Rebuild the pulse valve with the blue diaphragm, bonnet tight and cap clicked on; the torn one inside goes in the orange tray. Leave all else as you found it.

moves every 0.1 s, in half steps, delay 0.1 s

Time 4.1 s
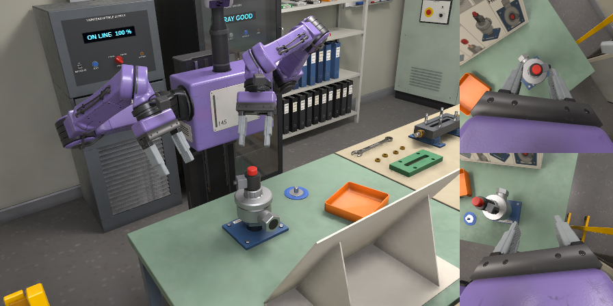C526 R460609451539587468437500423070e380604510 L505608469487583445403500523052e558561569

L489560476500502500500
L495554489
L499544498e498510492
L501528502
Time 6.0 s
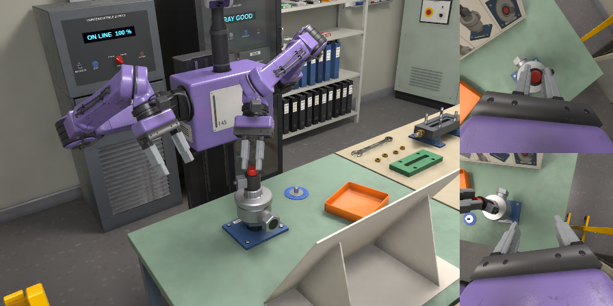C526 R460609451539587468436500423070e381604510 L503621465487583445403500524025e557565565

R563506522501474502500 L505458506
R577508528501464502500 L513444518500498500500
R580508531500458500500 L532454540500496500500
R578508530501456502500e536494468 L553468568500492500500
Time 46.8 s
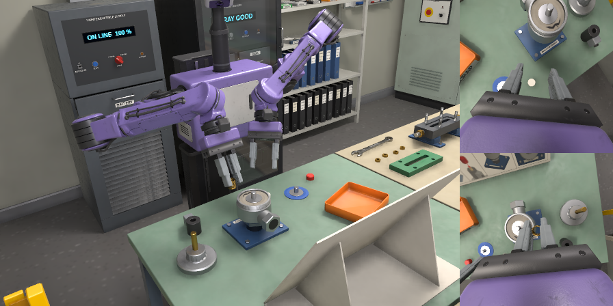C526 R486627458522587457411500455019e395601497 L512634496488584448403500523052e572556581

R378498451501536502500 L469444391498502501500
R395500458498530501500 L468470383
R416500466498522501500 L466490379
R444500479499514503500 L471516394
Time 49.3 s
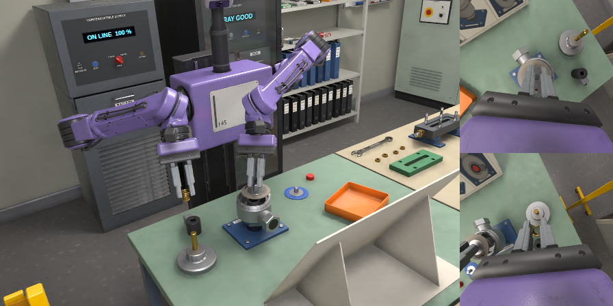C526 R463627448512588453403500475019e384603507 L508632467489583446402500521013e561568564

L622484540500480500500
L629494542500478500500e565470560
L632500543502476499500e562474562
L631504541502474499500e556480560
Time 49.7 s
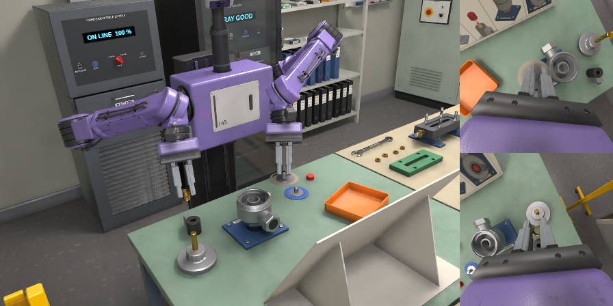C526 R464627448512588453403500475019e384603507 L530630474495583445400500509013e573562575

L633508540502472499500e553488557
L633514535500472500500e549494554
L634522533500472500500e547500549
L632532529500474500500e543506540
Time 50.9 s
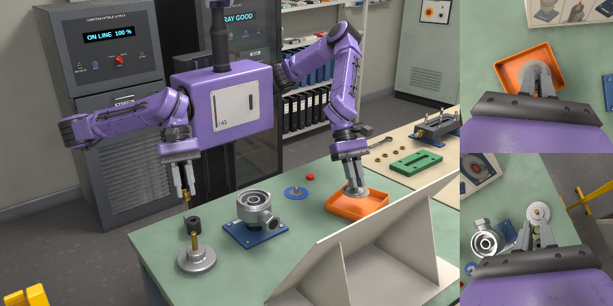C526 R463627448512588453403500475019e384603507 L577651484513584447403500475013e590567586

hold
hold
L500524500
L500546500500498500500
L501560502
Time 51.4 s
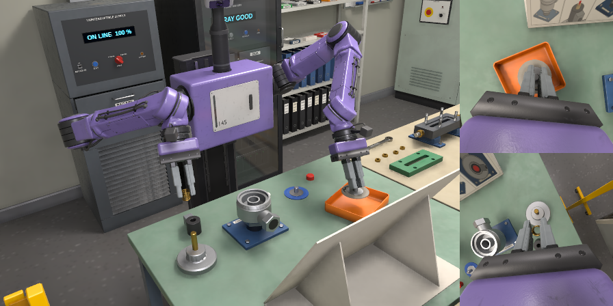C526 R463627449512588453403500475019e384603507 L577653484513584447403500475013e590568585

L500554500
L501540502
L498526501
hold
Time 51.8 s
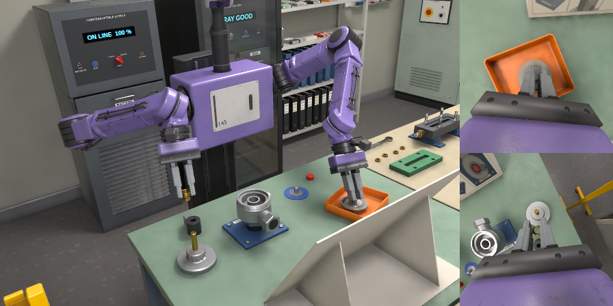C526 R464627448512588453403500475019e384603507 L577662484514584447403500474013e590571582

hold
L501500502
hold
L501500502
L500500500499500498539
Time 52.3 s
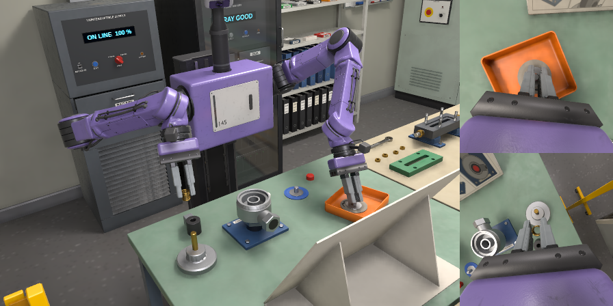C526 R463627448512588453403500475019e384603507 L577663484514584447403500474013e590572581

hold
hold
hold
L500496500
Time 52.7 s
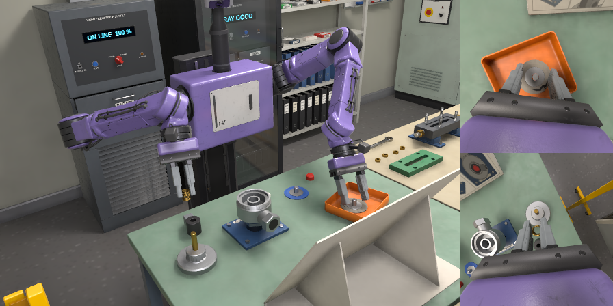C526 R463627449512588453403500475019e384603507 L577663484515583447403500474052e589571581

L500474500
L497448503
L482430513501504502500e495464531
L457430526501510502500
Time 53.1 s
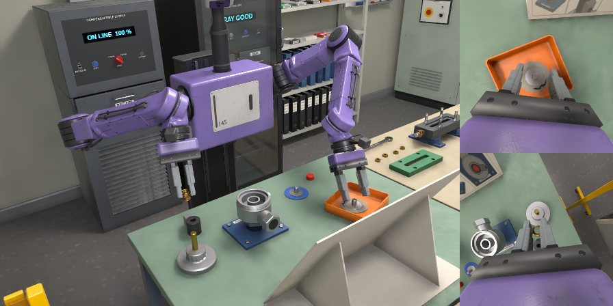C526 R464627448512588453403500475019e384603507 L576656485514583446403500475052e589568584

L428446544503516501500
L404464560503522501500
L389482569504524500500
L385494571504526500500
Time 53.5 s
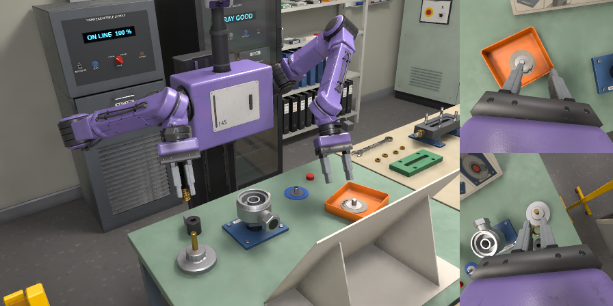C526 R463627449512588453403500475019e384603507 L561648494507584446401500486052e587561591

L385504571504524500500
L394510567503522501500
L418524551503516501500
L447534533e482494484
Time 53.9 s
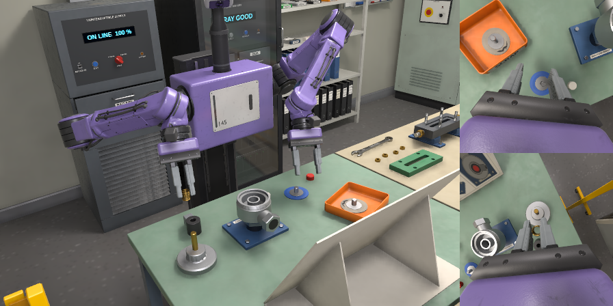C526 R463627449512588453403500475019e384603507 L543649505501585447400500499052e584557592

L474528516e486498484
L490516507500502500500e494498492
hold
hold
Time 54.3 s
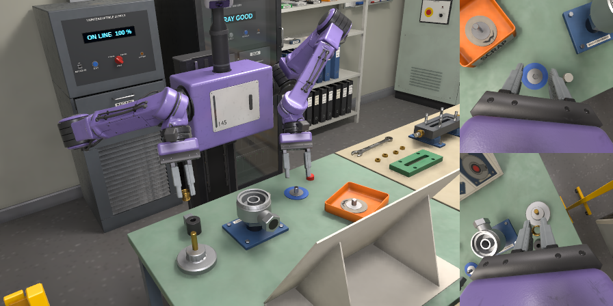C526 R463627448512588453403500475019e384603507 L540653507500585447400500501052e582557590

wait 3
L502500499
L501500497
hold
hold
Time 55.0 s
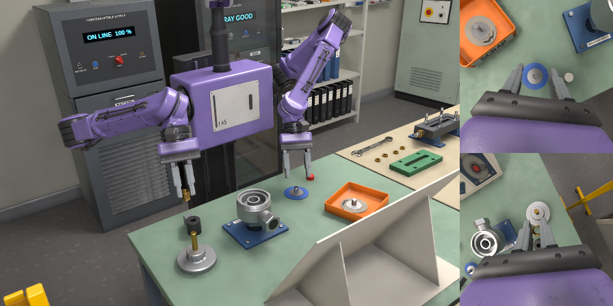C526 R463627449512588453403500475019e384603507 L540653507500585447400500501052e583557590

hold
L498522501
L496544500500502500500
L496556500
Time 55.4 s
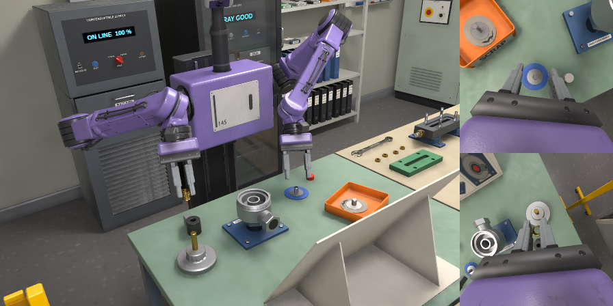C526 R463627449512588453403500475019e384603507 L539656507500585447400500501052e582559588

L497550499
L500536500
L498524501
hold
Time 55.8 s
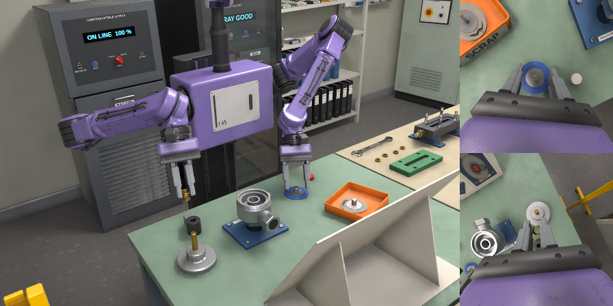C526 R463627448512588453403500475019e384603507 L539664507499585447400500502052e582562583

hold
hold
L501500502500500500460
L501500502500500500460
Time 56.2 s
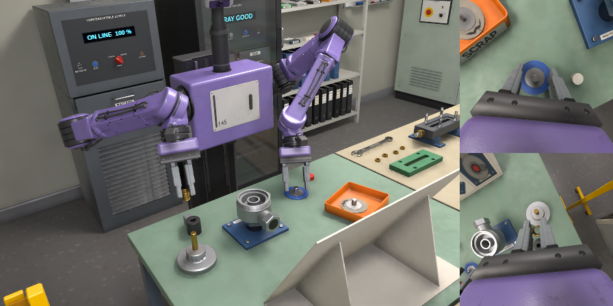C526 R463627448512588453403500475019e384603507 L539664507499585447400500502044e582562583

L503500501500500500460
L500500500500500500487
L500496500
L499472498
L499442498500502500500e494470534
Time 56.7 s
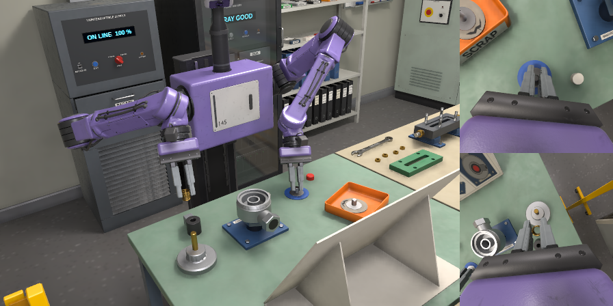C526 R463627448512588453403500475019e384603507 L539664507499585447400500502013e582562583

L491408491500504500500e492462545
L481390482500508500500e494466545
L467386462501510502500e493478523
L452396445501512502500e486490498
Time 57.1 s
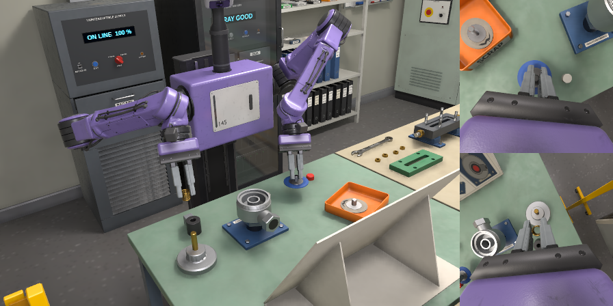C526 R463627449512588453403500475019e384603507 L537648505498585447400500505013e581556590

L440414427500512500500
L428434416500512500500
L421452406498514501500
L418468404498514501500
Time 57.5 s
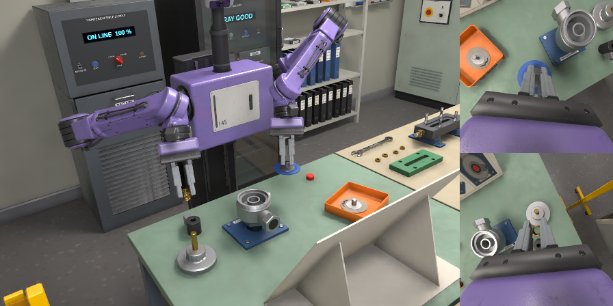C526 R463627449512588453403500476019e384603507 L526633492494586449401500512013e575557582

L416482400498514501500
L417494402498512501500
L421508406498510501500
L431518417497508499500
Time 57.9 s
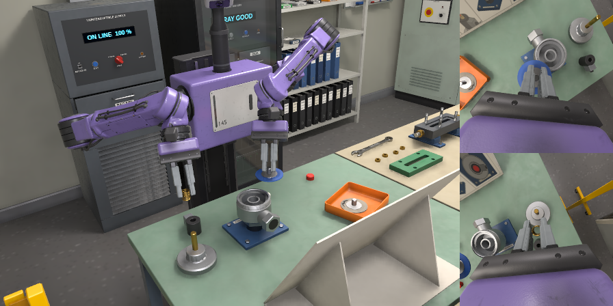C526 R463627449512588453403500475019e384603507 L512630475489586450402500520013e563565567

L453528442
L474532468
L492526488
L499514498498502501500
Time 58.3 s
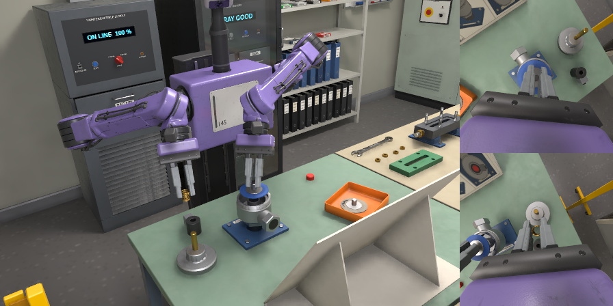C526 R463627448512588453403500475019e384603507 L503635465488585449403500523013e556571560

hold
hold
hold
L501504502e496494502
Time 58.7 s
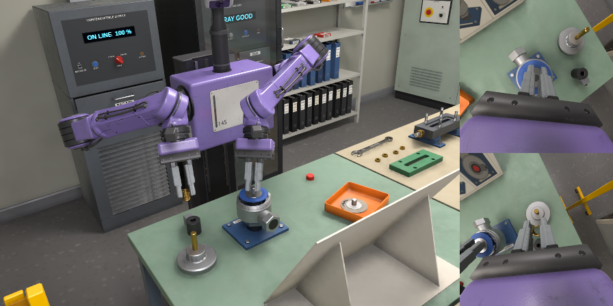C526 R463627448512588453403500475019e384603507 L503636465487585449403500524013e557572560

L501508502
L501512502
L500516500
L500516500
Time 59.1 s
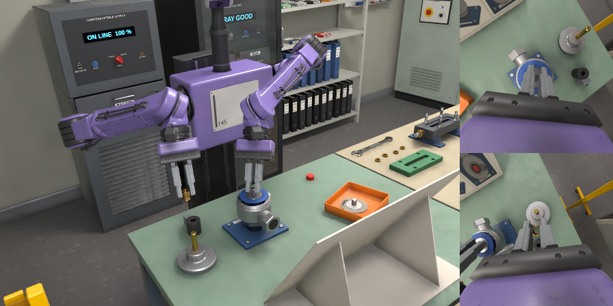C526 R463627449512588453403500475019e384603507 L503638465488585449403500524013e556572560

L500514500
hold
hold
hold
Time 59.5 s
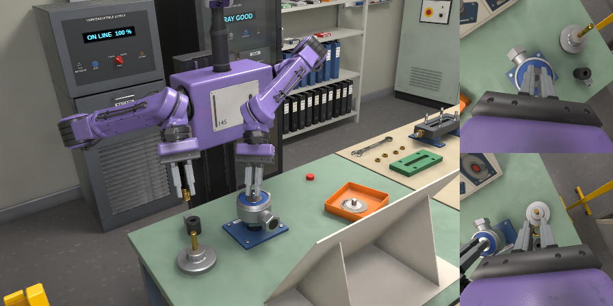C526 R463627449512588453403500475019e384603507 L503640465487585449403500524013e556572560

L503502501500498500539
hold
L500500500
hold
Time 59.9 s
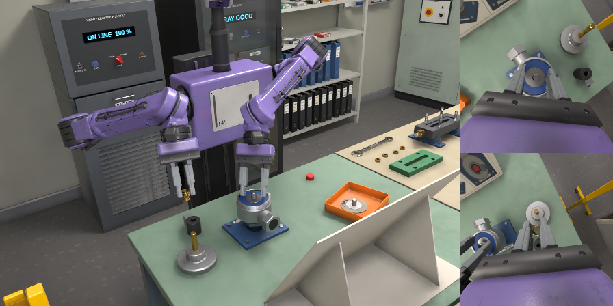C526 R463627448512588453403500475019e384603507 L504640465488585449403500523052e556572560

L500496500
L501478502
R505498502 L503460505
R527498512500494500500 L509452529
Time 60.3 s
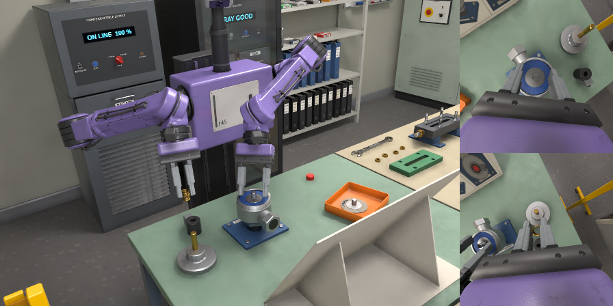C526 R463627448512588453403500475019e384603507 L504638465488585449403500523052e556571561

R557498524500488500500 L515460557
R595498538500476500500e543492460 L525476588
R618498547500468500500e559490451 L532492607
R632502551500462500500e568494447 L534508616
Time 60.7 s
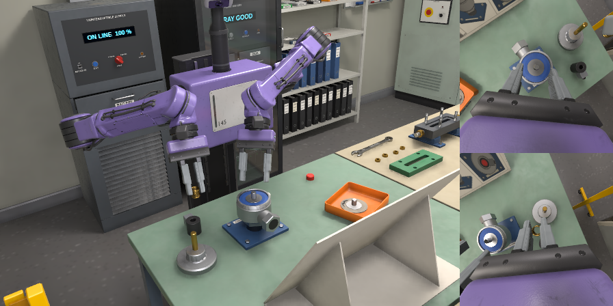C526 R474626453516588454406500467019e391602501 L506632475488585448403500523052e564563570

R632506551499460498500 L534520616
R625512550499462498500 L531540609500498500500e536462563
R611518544499468498500 L528560599e523472551
R580526534500478500500 L521580578e507484525
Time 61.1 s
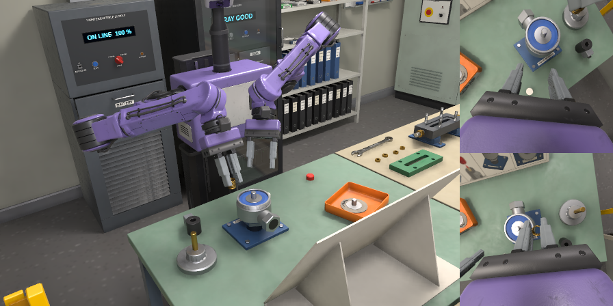C526 R497628462526587459416499446019e404600492 L512636495488584448403500522052e571555581

R549530519501488497500 L515590557e498498501
R520524506501494497500 L508586532e487506482
L502570514
L500540504
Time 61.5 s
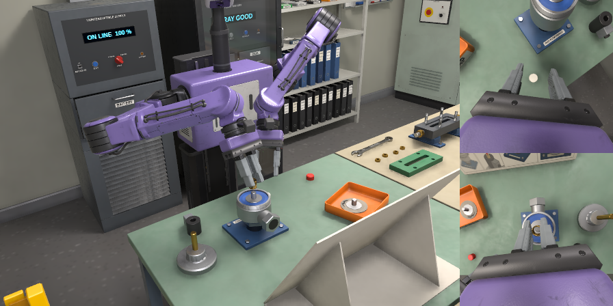C526 R506632465530587461420500439019e407602490 L515651504488585448402500522052e570556580

L499518503
hold
hold
L500500500
